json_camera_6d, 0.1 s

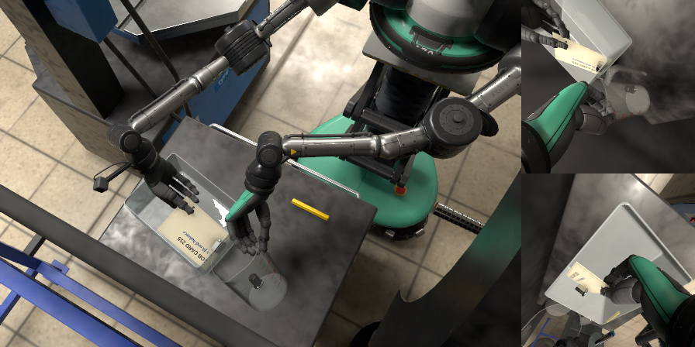R -166 82 1032, 76 64 9, -26 18 95, 0, tips 16 42 125, 21 53 125, 4 52 125, -12 45 120, -27 50 109. L -1 153 939, 28 95 11, 77 -16 -61, 0, tips 18 -43 123, 21 -55 124, 6 -50 125, -12 -48 120, -28 -52 109. Camera 1826, -3 -39 -92
{"right": {"position": [-0.166, 0.082, 1.032], "rotation": [-0.591, 0.748, -0.302, -0.262, 0.176, 0.949], "gripper": 0.000, "thumb": [0.016, 0.042, 0.125], "index": [0.021, 0.053, 0.125], "middle": [0.004, 0.052, 0.125], "ring": [-0.012, 0.045, 0.120], "little": [-0.027, 0.050, 0.109]}, "left": {"position": [-0.001, 0.153, 0.939], "rotation": [0.569, -0.253, 0.782, 0.773, -0.159, -0.614], "gripper": 0.000, "thumb": [0.018, -0.043, 0.123], "index": [0.021, -0.055, 0.124], "middle": [0.006, -0.050, 0.125], "ring": [-0.012, -0.048, 0.120], "little": [-0.028, -0.052, 0.109]}}

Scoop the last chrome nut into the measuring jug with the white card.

{"right": {"position": [-0.169, 0.076, 1.019], "rotation": [-0.591, 0.747, -0.306, -0.239, 0.201, 0.950], "gripper": 0.000, "thumb": [0.021, 0.070, 0.112], "index": [0.020, 0.033, 0.116], "middle": [0.005, 0.043, 0.120], "ring": [-0.012, 0.045, 0.120], "little": [-0.027, 0.050, 0.109]}, "left": {"position": [0.000, 0.153, 0.940], "rotation": [0.570, -0.254, 0.781, 0.772, -0.158, -0.615], "gripper": 0.000, "thumb": [0.011, -0.076, 0.102], "index": [0.020, -0.035, 0.114], "middle": [0.005, -0.040, 0.119], "ring": [-0.011, -0.046, 0.119], "little": [-0.028, -0.052, 0.109]}}
